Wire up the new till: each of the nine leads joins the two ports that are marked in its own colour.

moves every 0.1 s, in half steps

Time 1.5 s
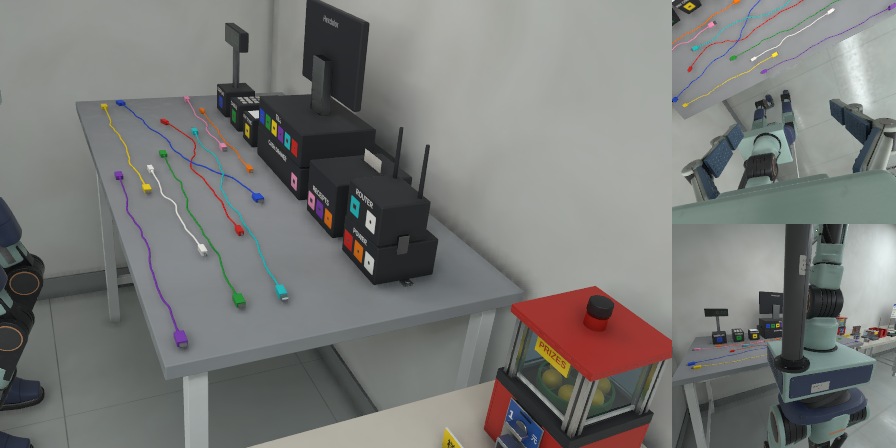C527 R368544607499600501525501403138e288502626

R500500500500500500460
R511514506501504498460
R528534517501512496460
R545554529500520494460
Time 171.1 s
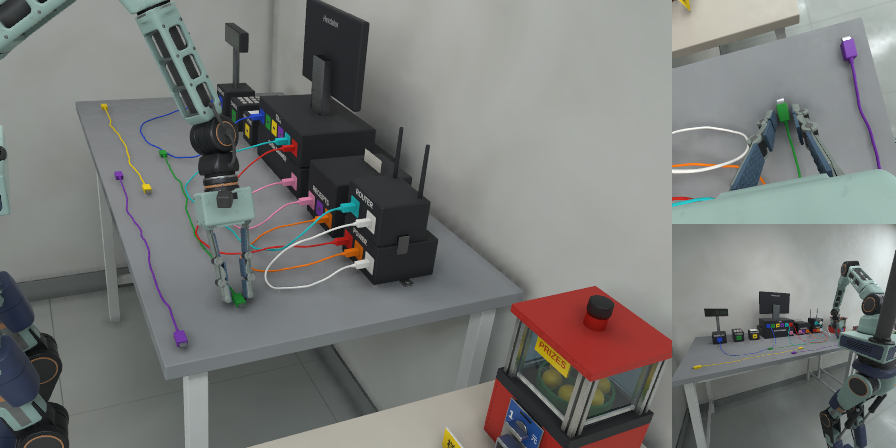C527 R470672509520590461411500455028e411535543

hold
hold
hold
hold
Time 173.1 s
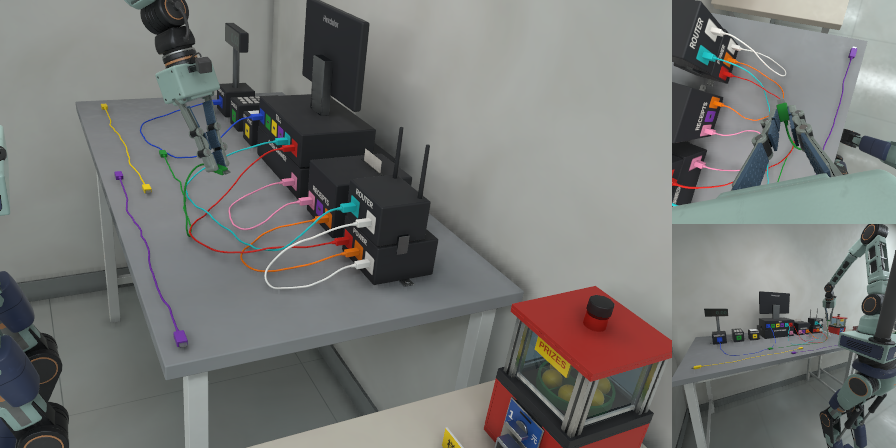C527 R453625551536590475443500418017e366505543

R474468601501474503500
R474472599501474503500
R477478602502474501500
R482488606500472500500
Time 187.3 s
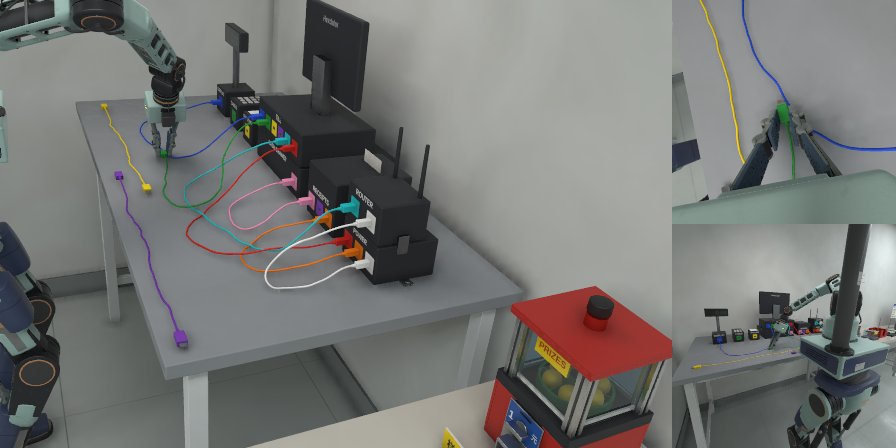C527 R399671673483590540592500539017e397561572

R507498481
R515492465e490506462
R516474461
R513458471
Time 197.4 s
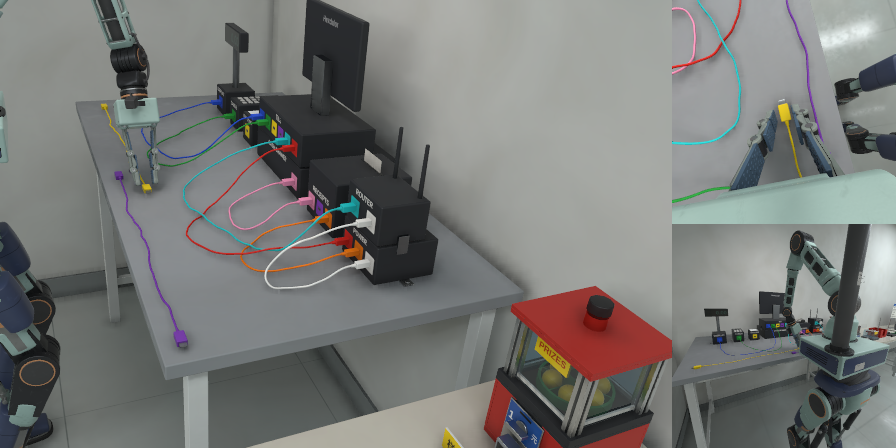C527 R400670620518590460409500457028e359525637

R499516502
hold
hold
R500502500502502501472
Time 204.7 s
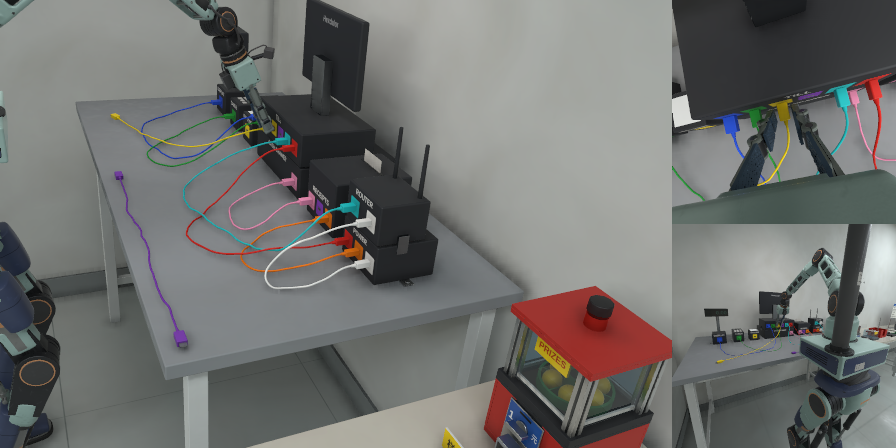C527 R468644660538591519542501409028e383532601

R489478494
R476460496501496498500
R452460514501484498500
R431476539500472500500
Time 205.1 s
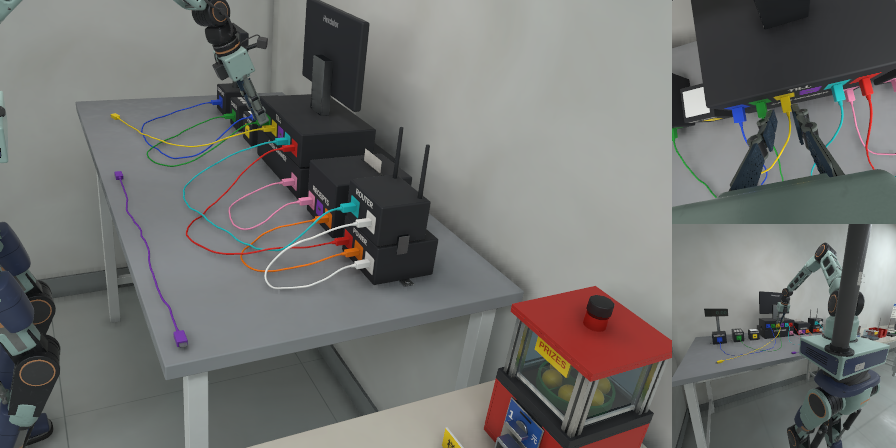C527 R462637660538590521547501412028e378527598

R421492552499466502500e484484486
R419502558499464502500e491492488
R421508559500462500500e496496492
R421512559500462500500e501500496
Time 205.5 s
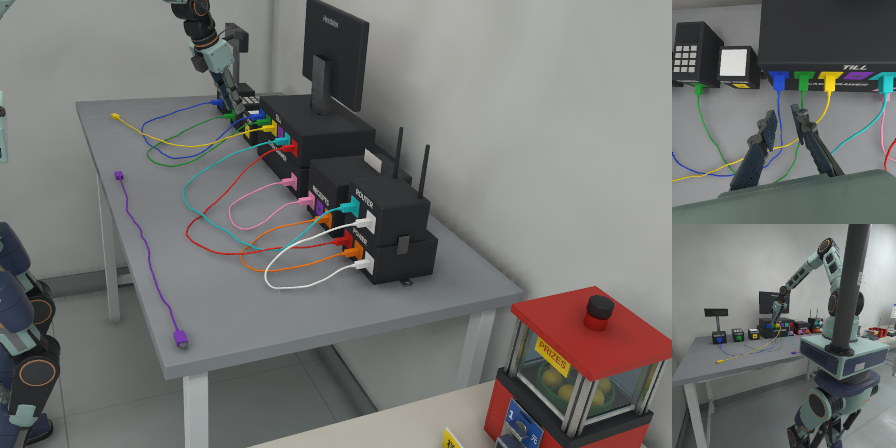C527 R444637672531590530569501427028e375524597

R420514560500462500500e504504499
R418516562499462502500e508508503
R419516560499462502500e511510504
R417516559500462500500e514512507
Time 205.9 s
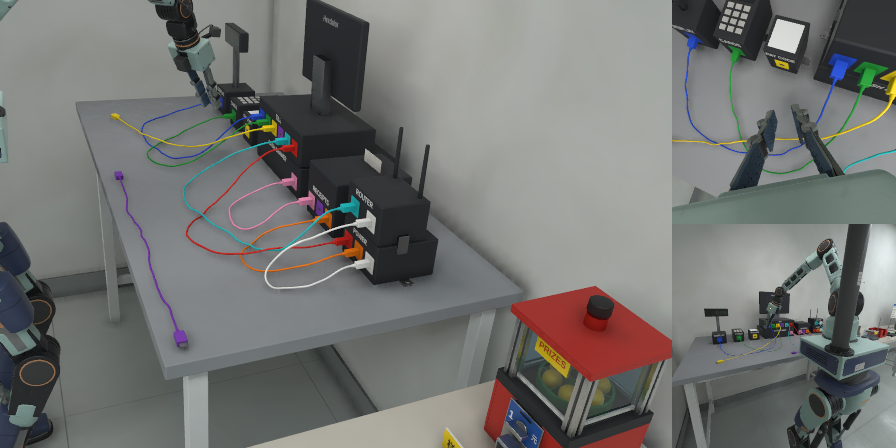C527 R426640686521590537587501450028e376525598

R420518556500464500500
R419518558502462501500
R419518560502462501500
R421518559500464500500
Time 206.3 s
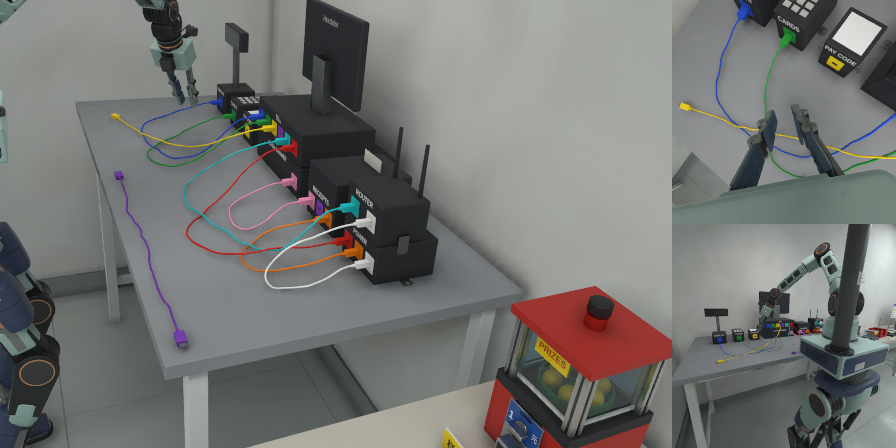C527 R409644698510590542597500477028e379529601

R421516559500462500500
R419516560499462502500
R420518556499464502500
R417518557500462500500
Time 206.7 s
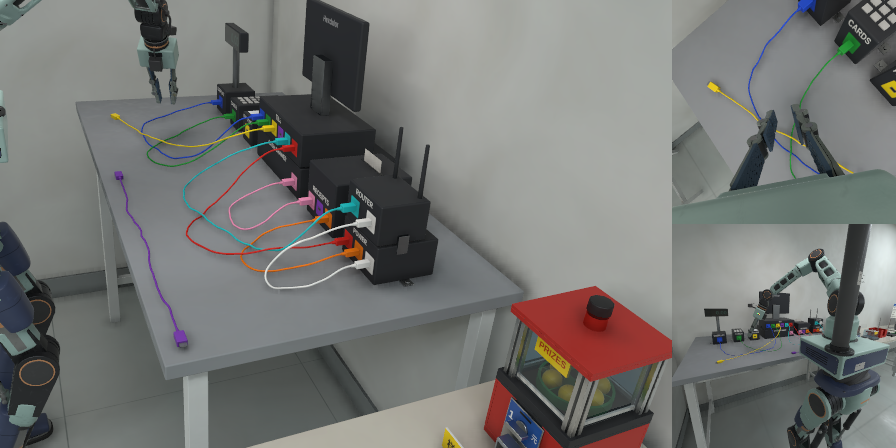C527 R391647711497590543600501505028e384535609

R417518559500462500500e524542541
R419516558502464501500
R422516557502462501500
R420518556500462500500
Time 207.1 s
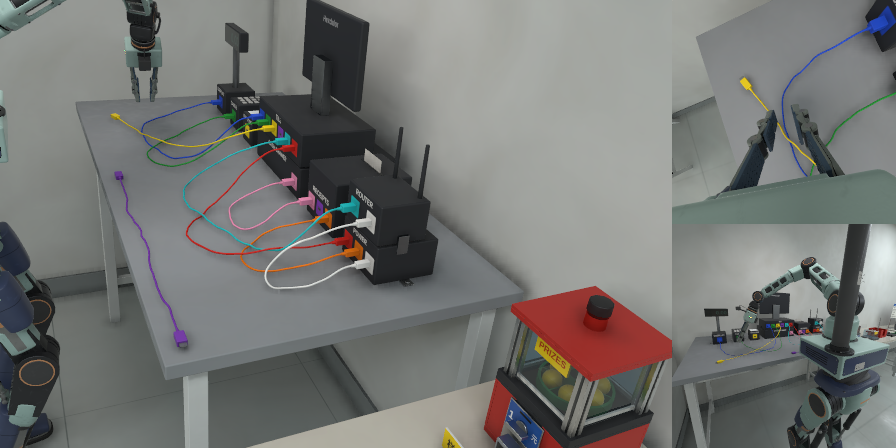C527 R373651724485590540594500534028e388544619

R417518557500462500500
R419518558500464500500
R422520557502464501500
R426524552502466501500
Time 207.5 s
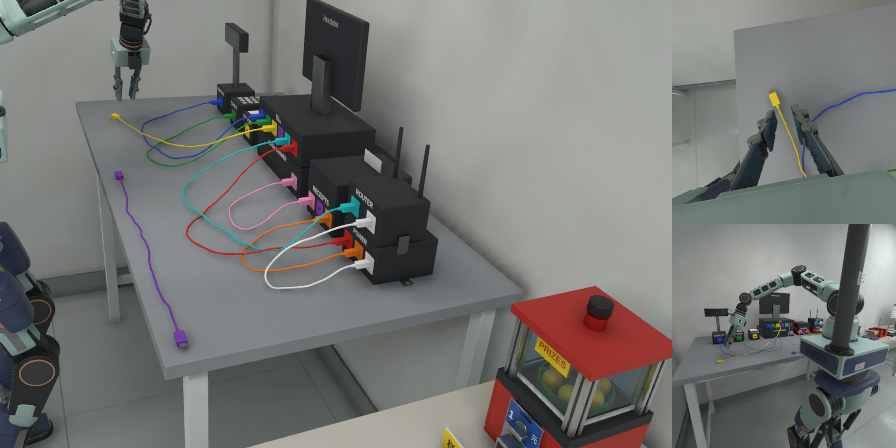C527 R355655736474590535581501559028e388555634

R449532535501476498500
R474536518501488498500
R492528505e502524511
R499514502
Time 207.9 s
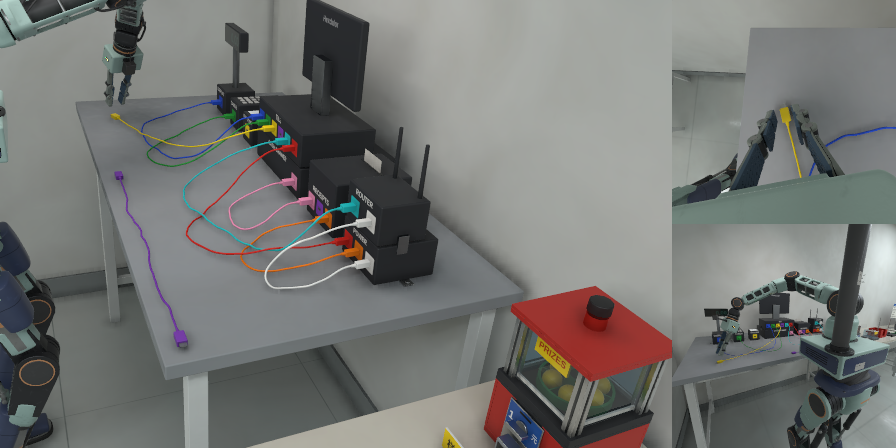C527 R348662742471590531573500568028e387563642

R500504500
hold
hold
hold
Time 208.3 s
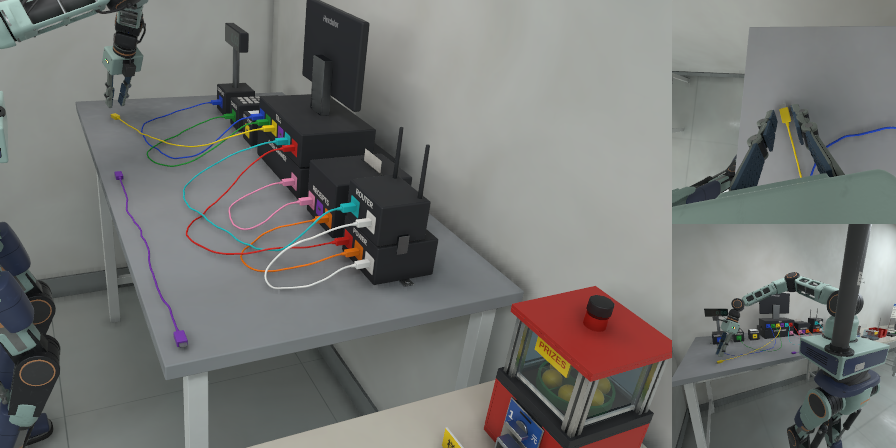C527 R348662742471590532573500568028e387563642

R501516498
R501534498
R499540497
R499534497
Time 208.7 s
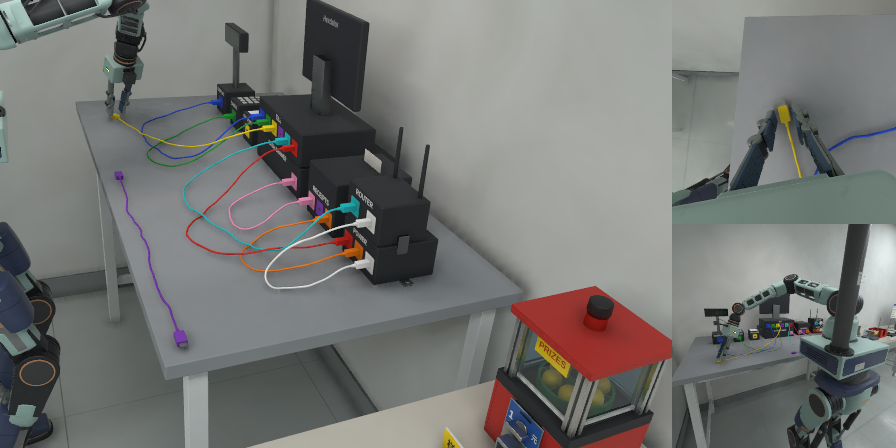C527 R348669741471590532573500568028e387566643

R499524497
R500516500
R500508500
hold
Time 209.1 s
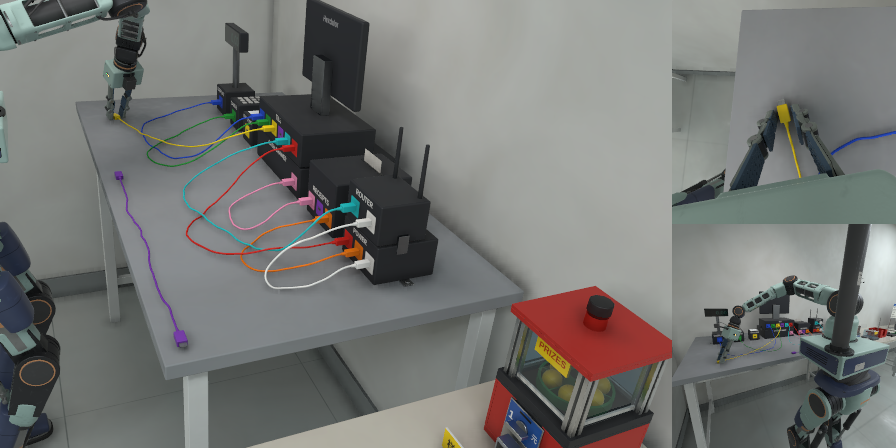C527 R348672741471590532573500568028e387568643

hold
R500500500500500500472
hold
hold
hold
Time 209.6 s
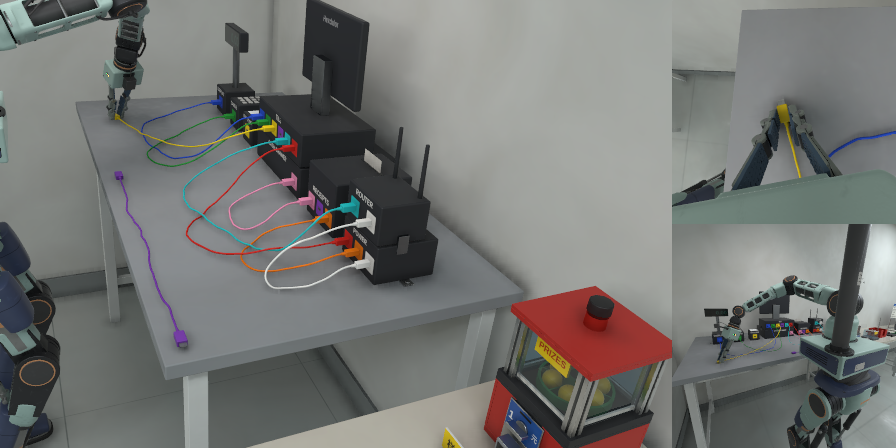C527 R348672741471590532573500568017e387568644

hold
hold
R500496500
R503472499
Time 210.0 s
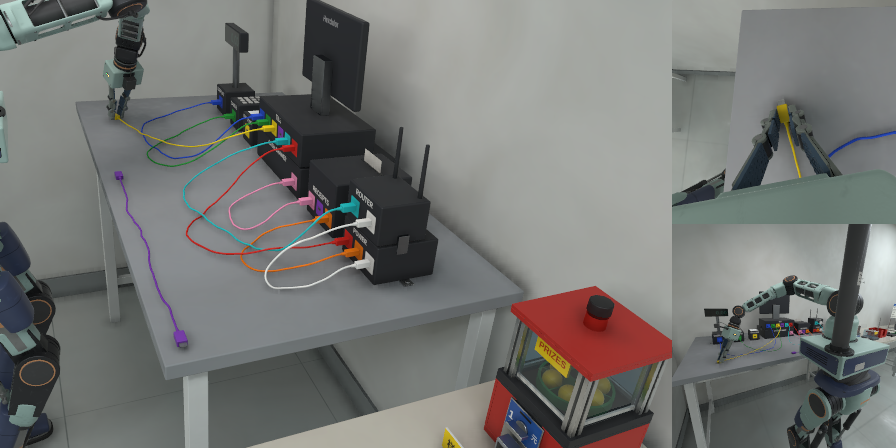C527 R348672741471590532573500568017e387568643

R508448495500506500500
R528448487500518500500
R545464480499530502500
R556482476499536502500e503458463
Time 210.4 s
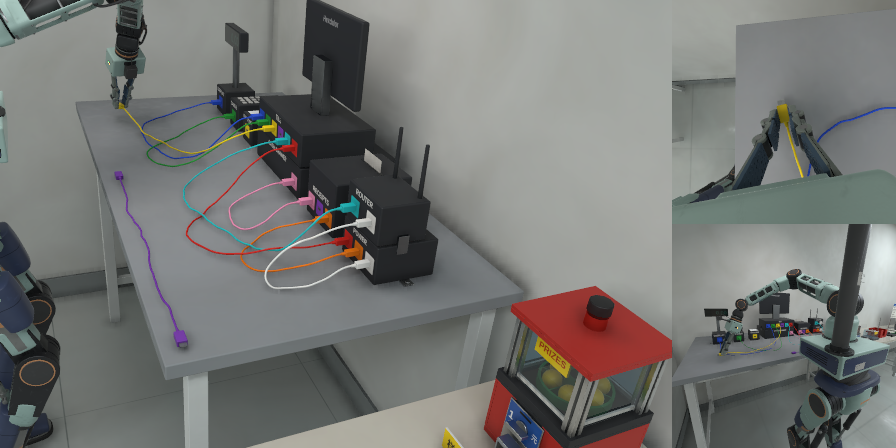C527 R353662738475590535582500558017e387558638

R558494474500538500500
R556496474500538500500
R556496474500538500500
R556496474500538500500
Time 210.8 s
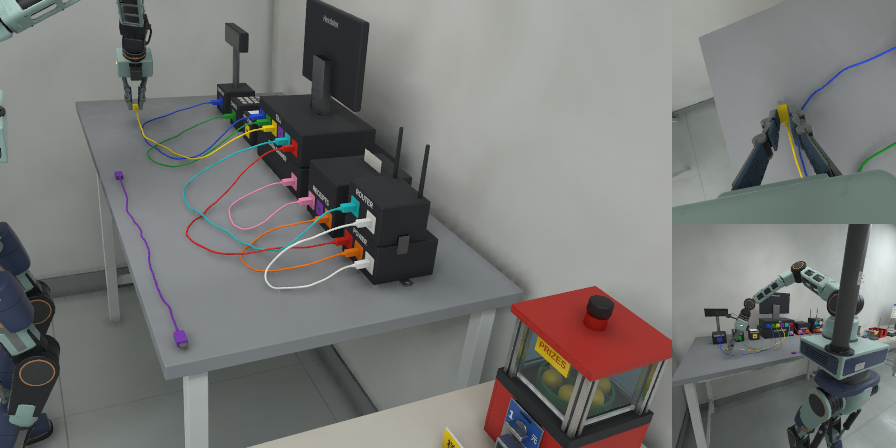C527 R366661733486590541595500531017e385548632

R559498473498538499500
R558496474498538499500
R556496476501536498500
R557496472501538498500
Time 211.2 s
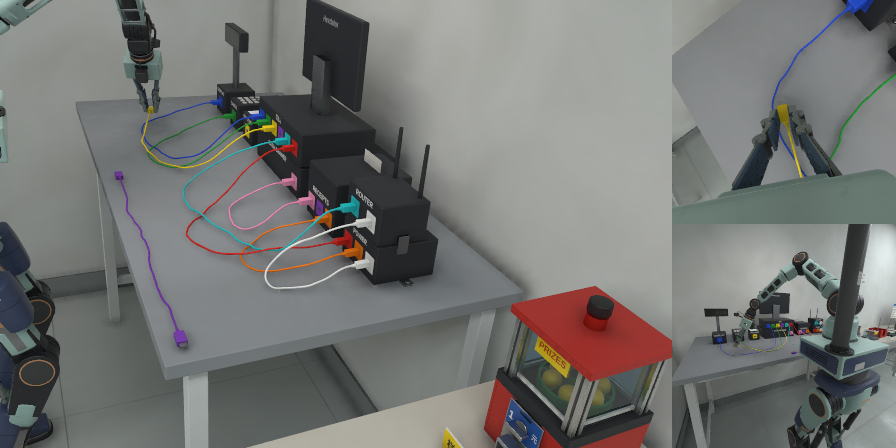C527 R379660727499590544600500503017e379539631

R557496472500538500500
R556496474500538500500
R556496474498538499500
R556496474498538499500
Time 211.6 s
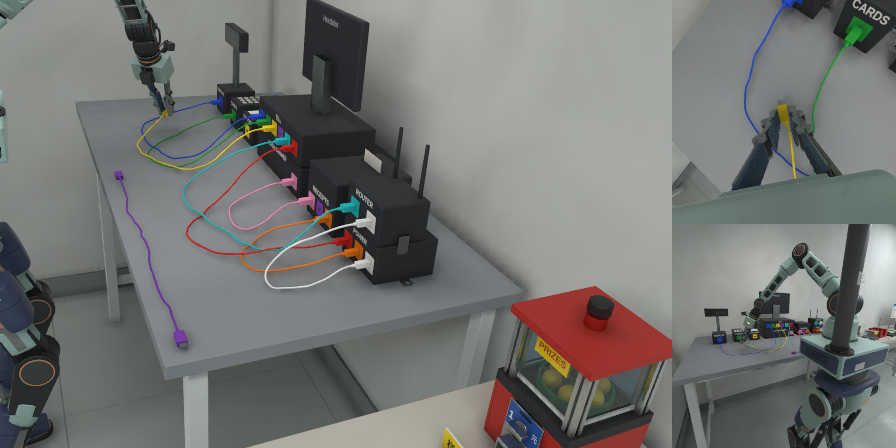C527 R392660721511590542596500474017e371532633

R558496474500538500500
R559496473501538498500
R557496472500538500500
R556496474498538499500
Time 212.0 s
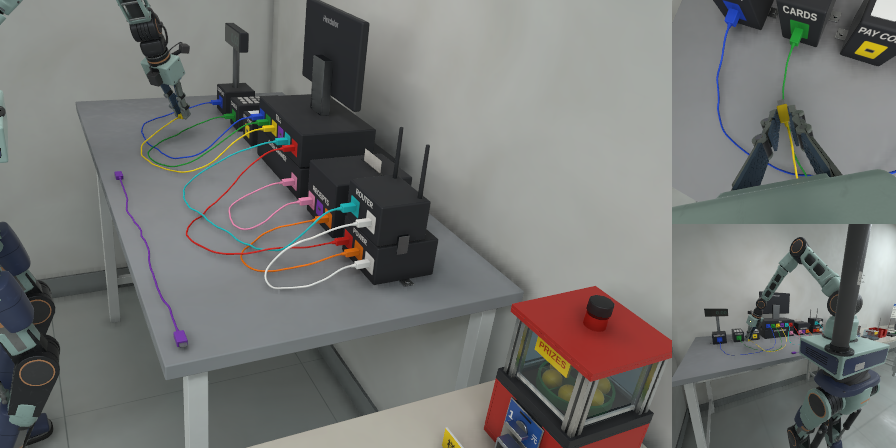C527 R404659715523590537585501447017e366529636

R559496473498538499500
R556496474501538498500
R555496473501538498500
R556496474500538500500e498506512
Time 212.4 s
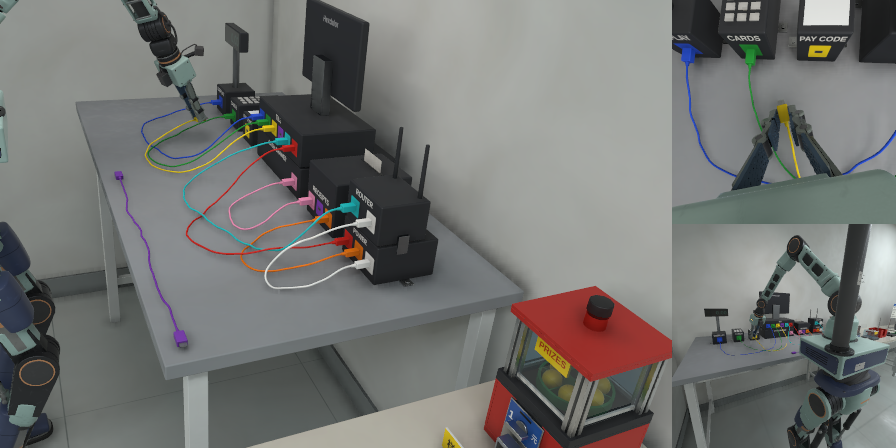C527 R417658708533590529566500424017e362529640

R558500474500538500500e505512510
R559510477500534500500e508520518
R559518485498528499500
R551528500498518499500
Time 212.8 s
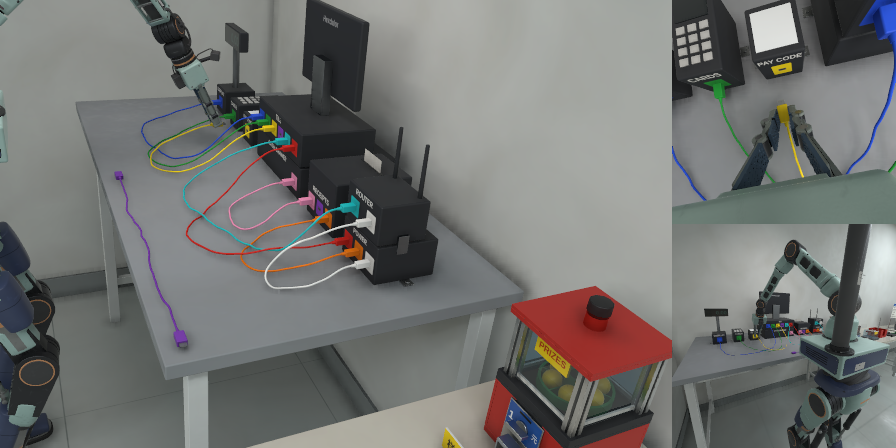C527 R430660704539590519544500410017e365534643

R542534509
R526522510
R516506508
R509498505
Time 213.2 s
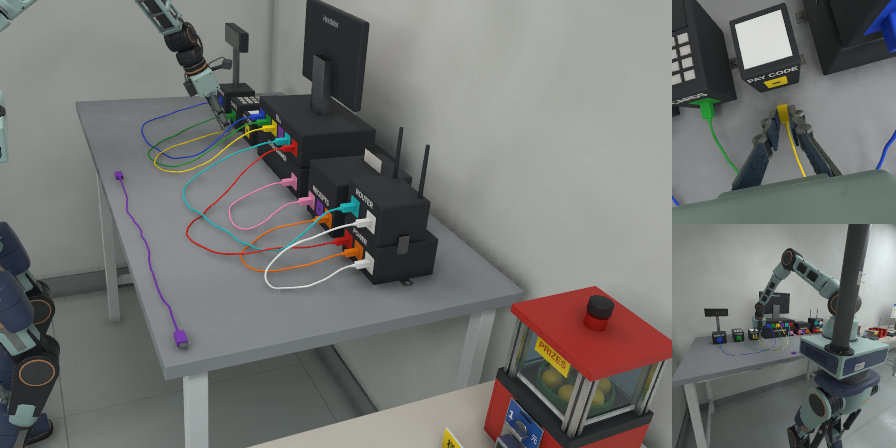C527 R437664706539590517541499409017e369540646

R503500503
hold
hold
hold
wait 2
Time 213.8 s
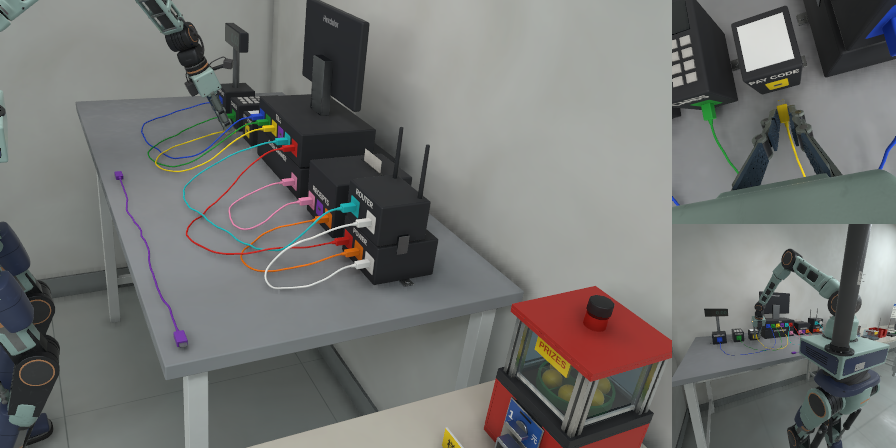C527 R437664706539590517541499409017e369540646

R514500503500502500500
R525502507
R526502510499502502500
R523500508
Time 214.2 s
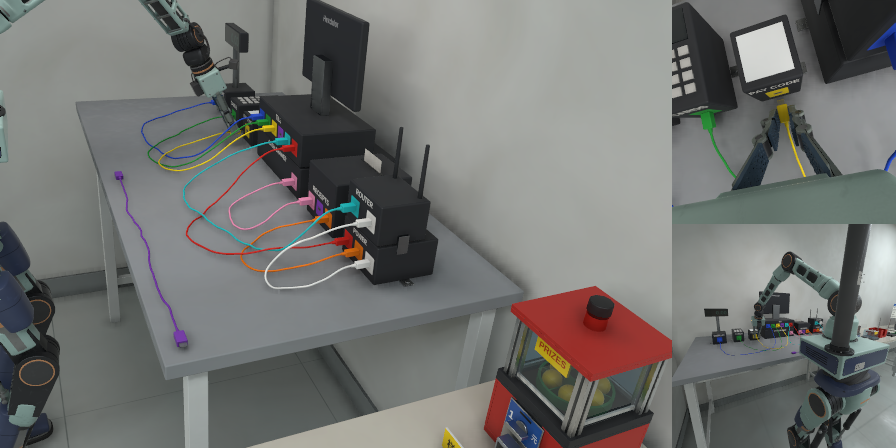C527 R441665707539591516540499408017e372543645

R518498509
R518500509503500499500
R514502507
R515500505501500496500
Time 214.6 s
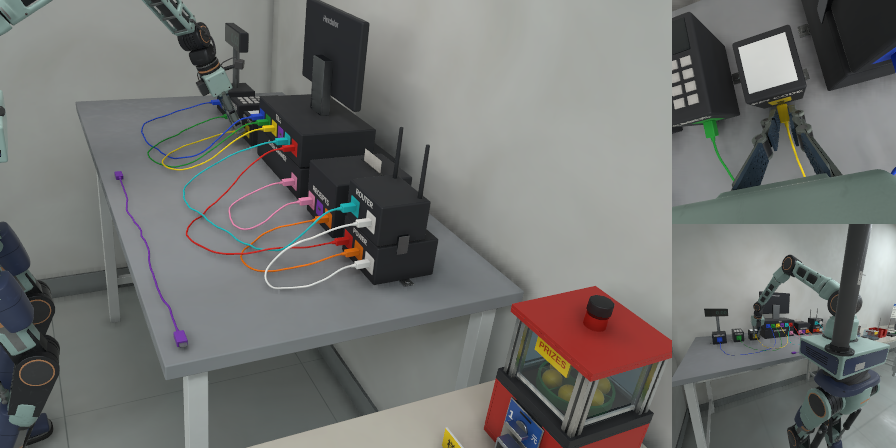C527 R444665709539591517540500408017e374545645

R515500505
hold
hold
R521500508501500496500
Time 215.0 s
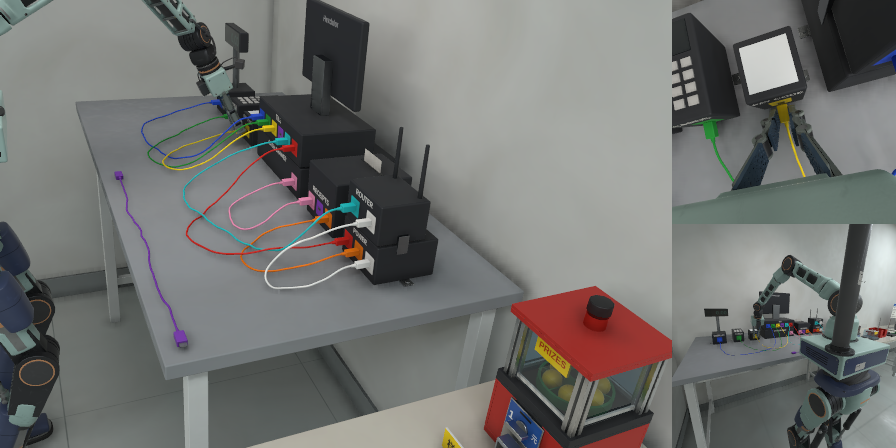C527 R445665709539591517540500408017e374546645

R526500510502500494500
R524500509505500493500
hold
R509500503501500496500
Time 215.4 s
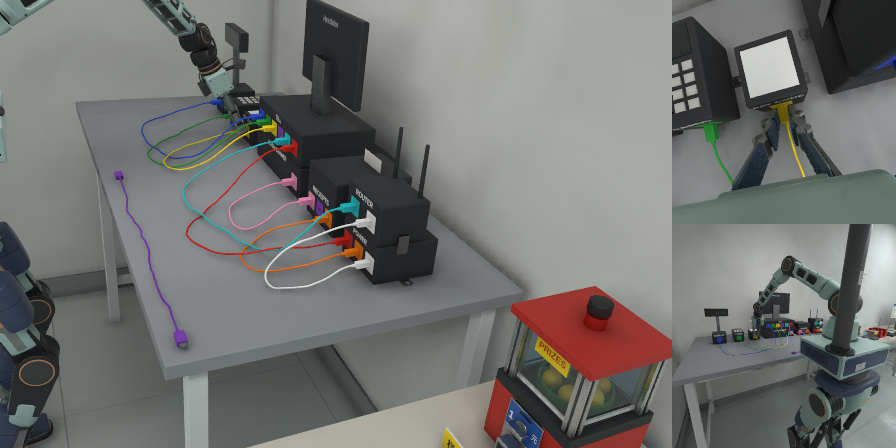C527 R446665710540590517540500408017e374546646

R501500498500500500500
R499500497499500502500
hold
hold
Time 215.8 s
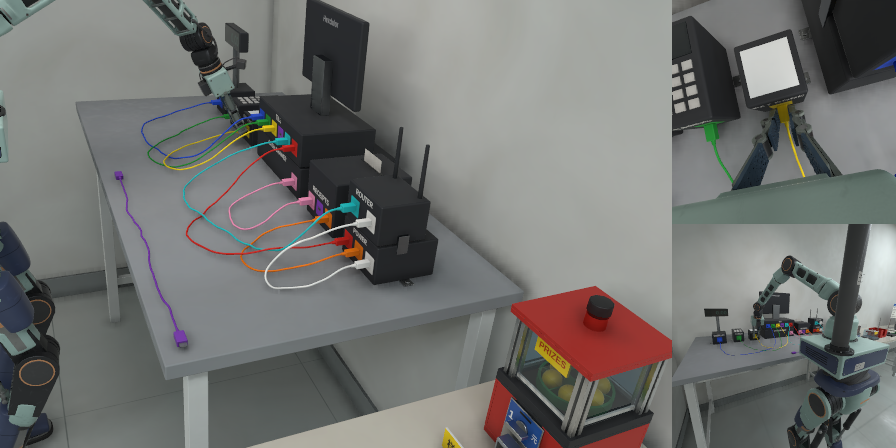C527 R446665710539590517540500408017e375546645

R499500497500500500511
hold
hold
hold
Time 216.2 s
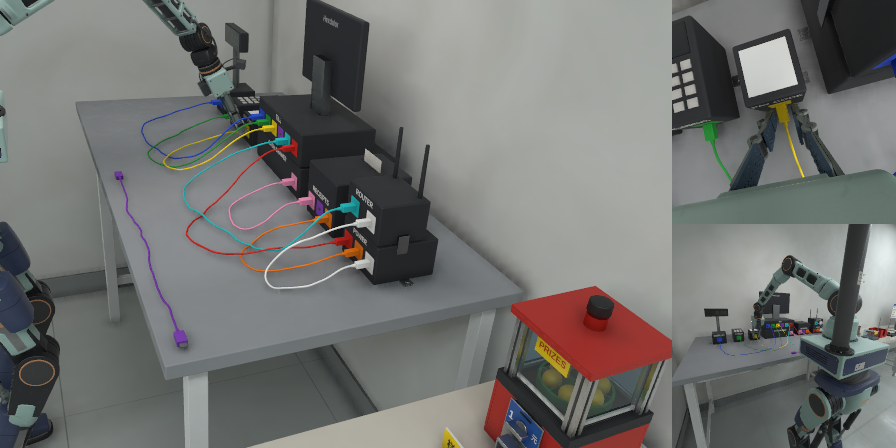C527 R446665709539590517540500408028e374546645

R497496501
R491478497
R479458488500498500500
R465450472500488500500
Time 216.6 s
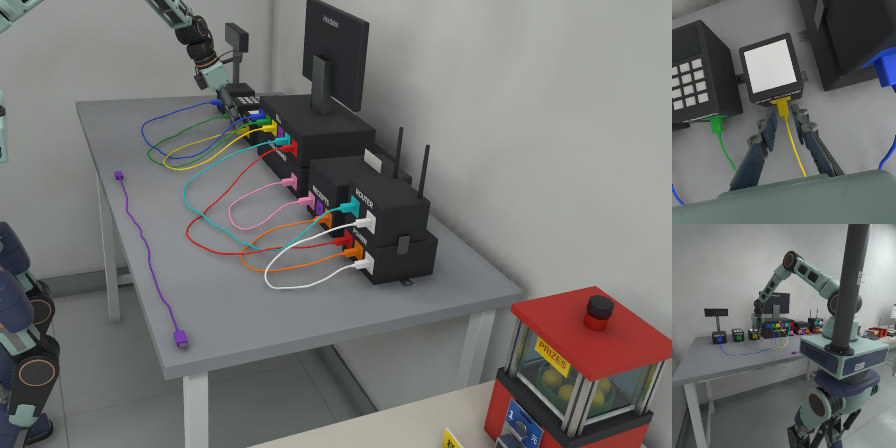C527 R442659707539590518542500409028e372541643

R458454457498476499500
R458460446500468500500
R455466443499466502500
R455470441499464502500
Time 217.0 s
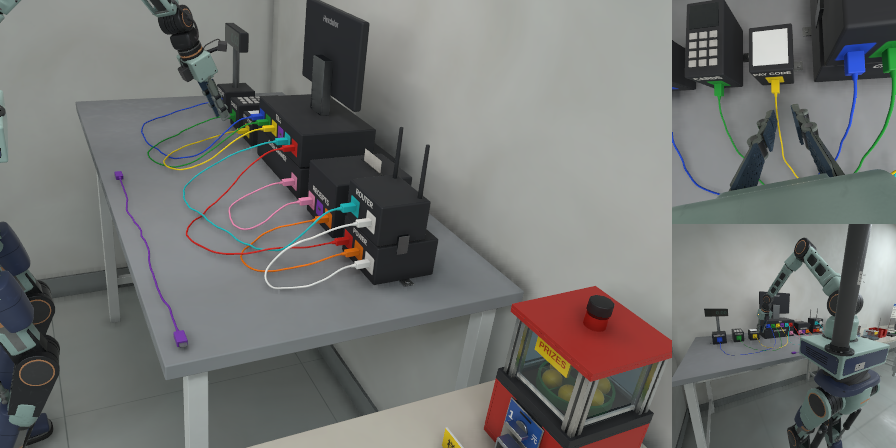C527 R432650696534590526562500421028e369528629

R455474441499462502500
R455480441500464500500
R455486441500464500500
R455494443499464502500
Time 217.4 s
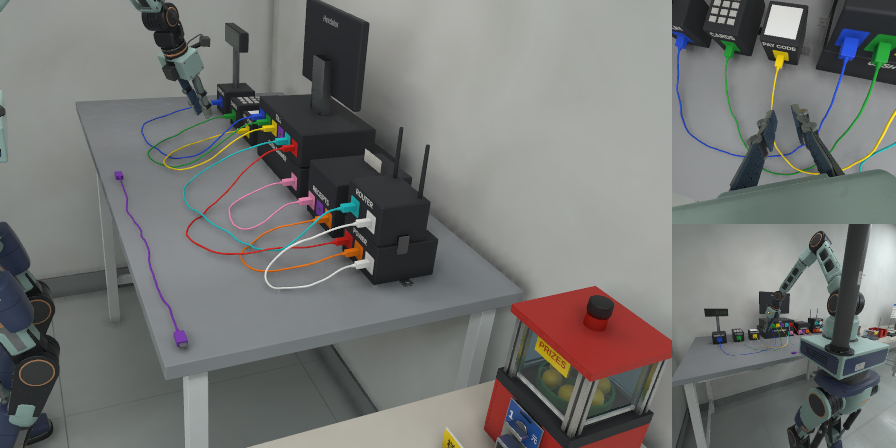C527 R422646683526590535581499441028e369521610

R457502442499464502500
R457510442499464502500
R454514440499464502500e524520400
R455516441499464502500e522526399
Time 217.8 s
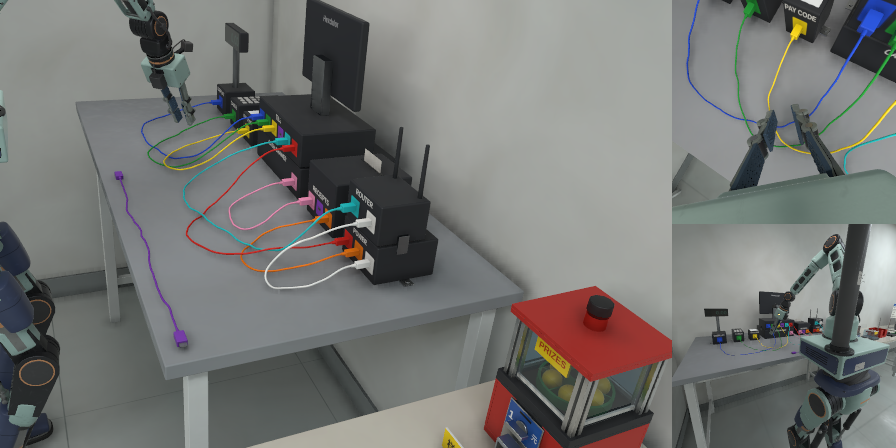C527 R412648670515590540594499466028e372521590

R457516442499464502500
R457516444499464502500
R454516440499464502500
R455514441502464501500
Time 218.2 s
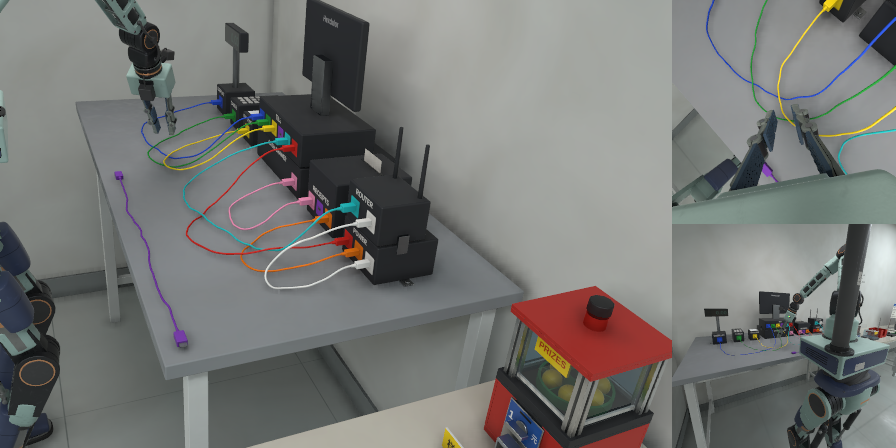C527 R402651657503590543600500493028e374528570

R455514443500464500500
R455516443499464502500
R454516440499464502500
R455516441499464502500
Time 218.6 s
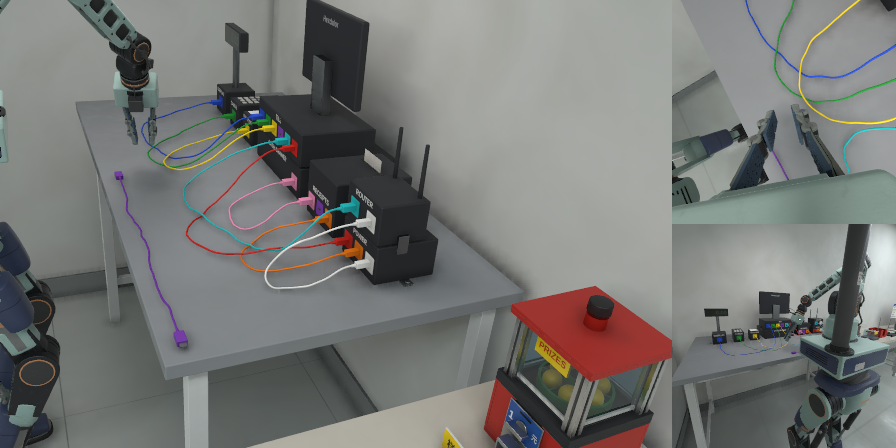C527 R392654644492590543598500520028e372536551

R453516442499464502500
R455520443500466500500
R462524448500468500500e487538453
R474530467497478501500e503534474
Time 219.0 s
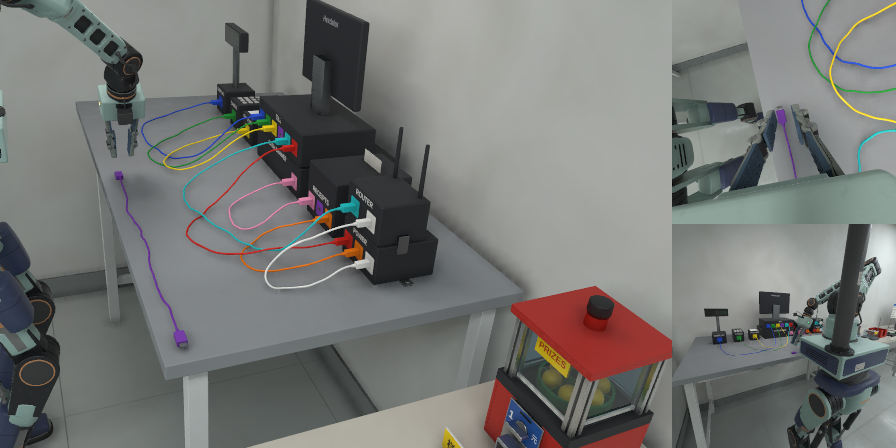C527 R383658633481590540590499544028e368545538

R487534483497490501500e513524494
R496528494
R498516499
R500506500
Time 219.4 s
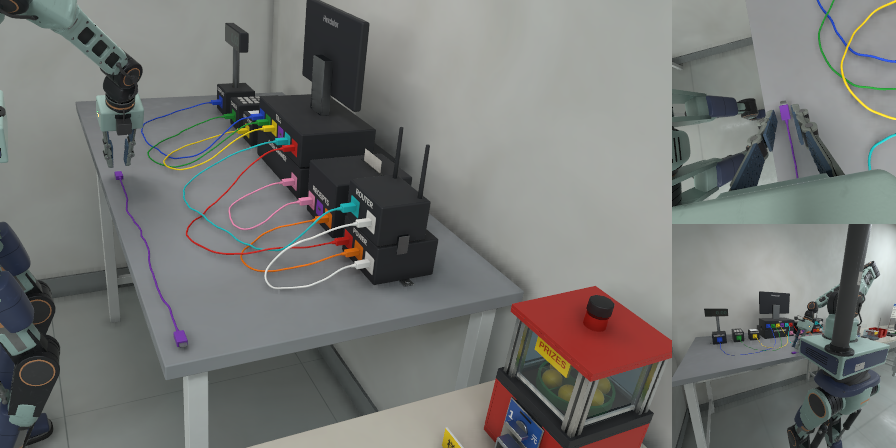C527 R381663632480590539589500546028e371549538

hold
hold
R499524502500504500500
R497546503500510500500
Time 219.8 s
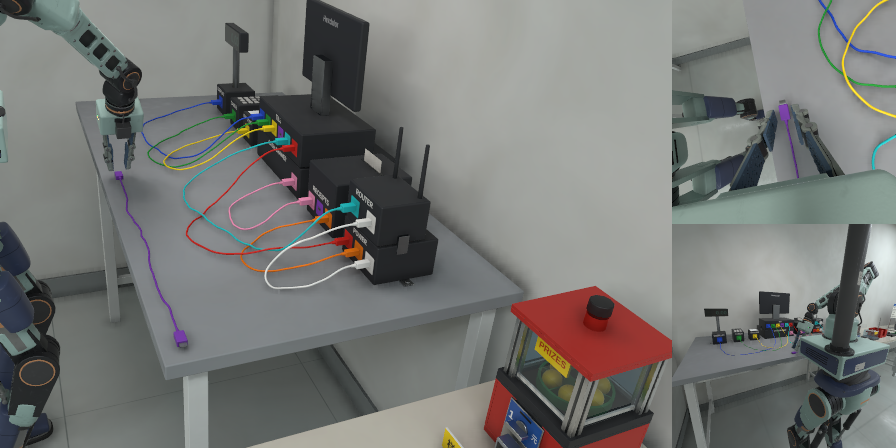C527 R381667632481590539590500544028e372549539

R497542503500508500500
R497526501
R498512499
hold
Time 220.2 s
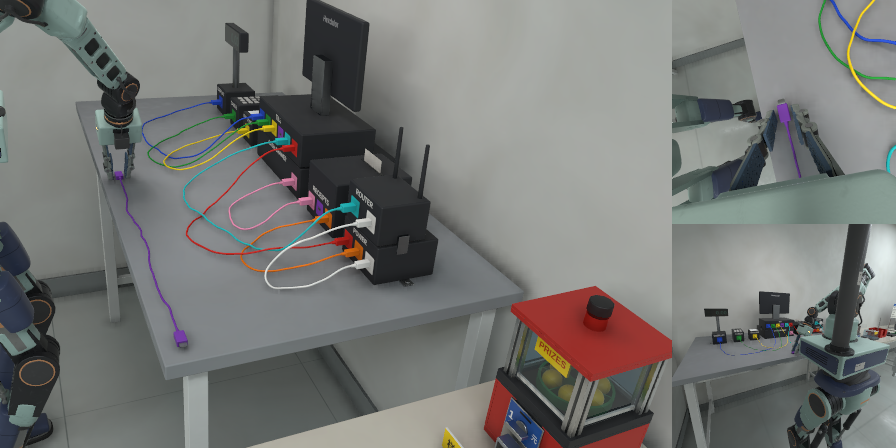C527 R381672632482590540591500541028e375551541

hold
R500502500500502500472
hold
hold
hold
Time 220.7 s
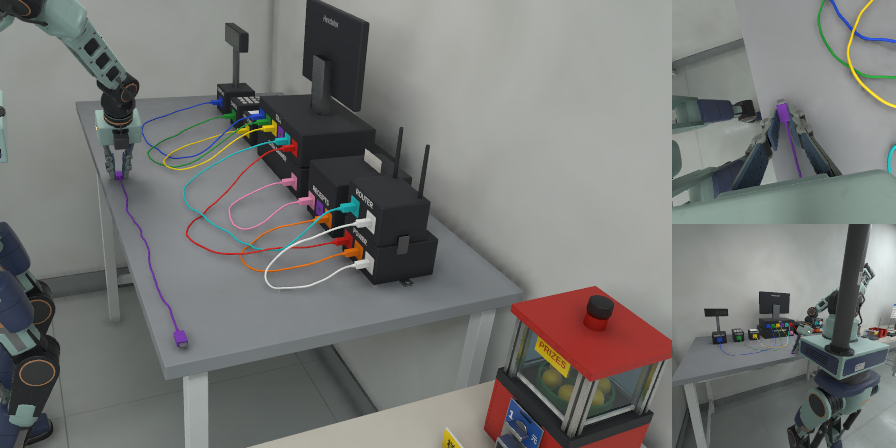C527 R381672632482590540591500541018e375550541

hold
hold
R502486501
R506458502500502500500
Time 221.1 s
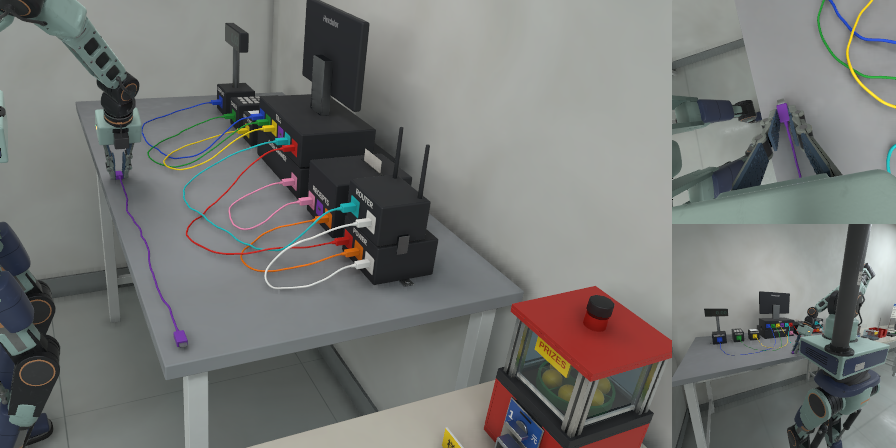C527 R381671632482590540591500540017e375550541

R519434507500510500500
R541426517500520500500
R561430525502530501500
R570440525502536501500e484470513
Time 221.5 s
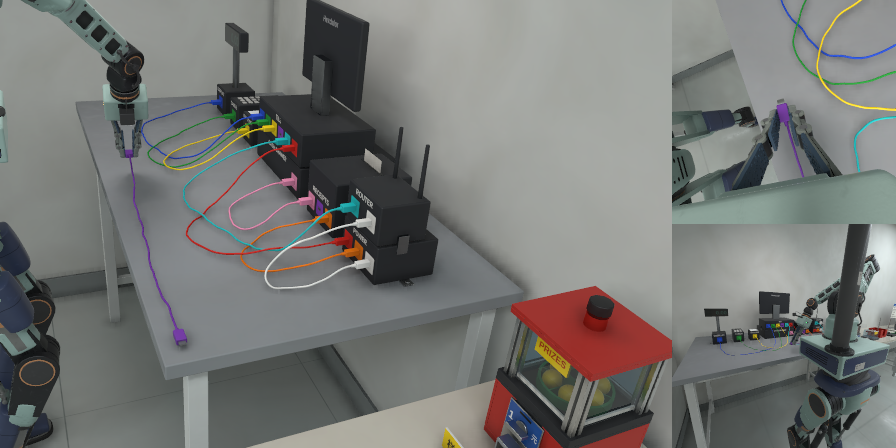C527 R389656635488590541596500527017e368541541

R574448525502538501500e489470519
R571456522503538499500e492468527
R568464516501538498500e491466531
R566470511501540498500
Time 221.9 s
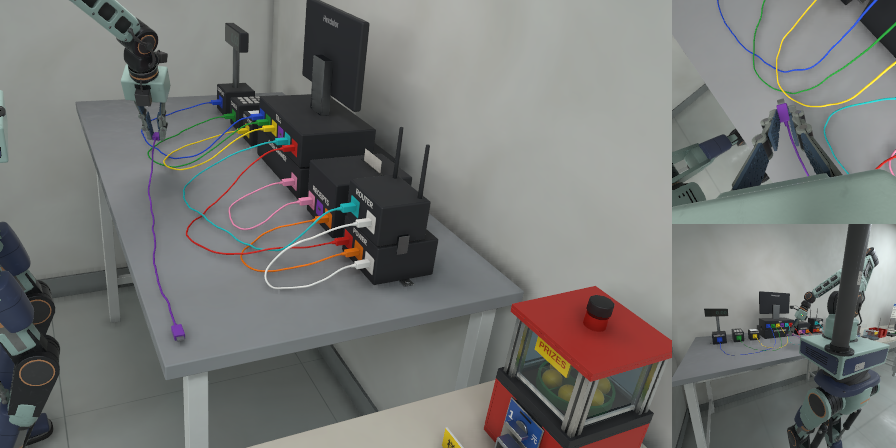C527 R405646640501590543600500498017e366534547

R561480507500538500500
R563482504500538500500
R563484502501538498500
R559486500501538498500
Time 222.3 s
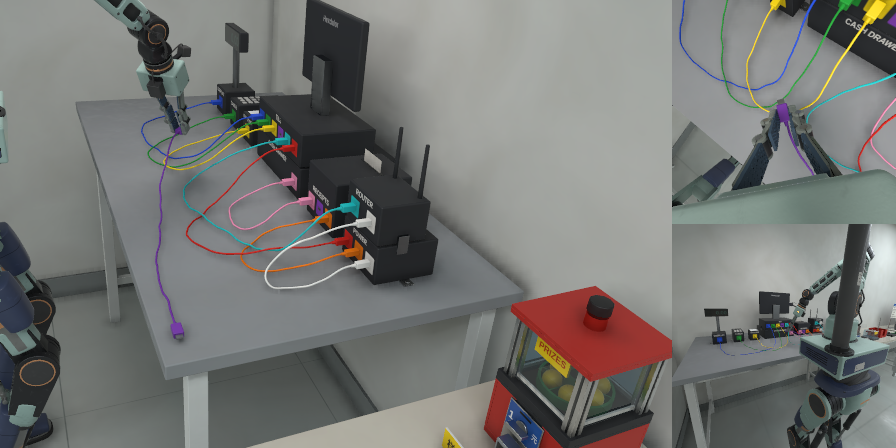C527 R419642641513590542595500469017e365528556

R559486502501538498500
R561486503500538500500
R561486501500536500500
R559484500501536498500
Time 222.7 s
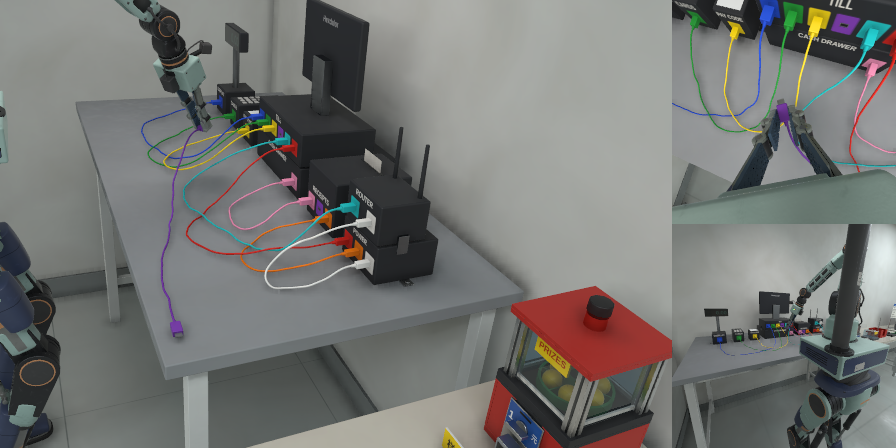C527 R432639641524590536583501444017e366523567

R559484502501538498500
R561486503498538499500
R561492501498538499500
R559496500501538498500
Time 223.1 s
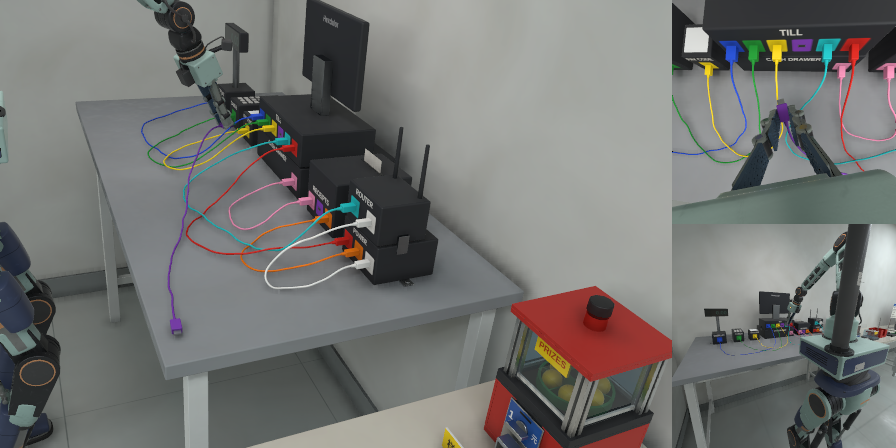C527 R445637641533590528563500423017e367520580

R561504503501538498500
R564516506500534500500
R558526511498524499500
R546530513499512497500e538530529
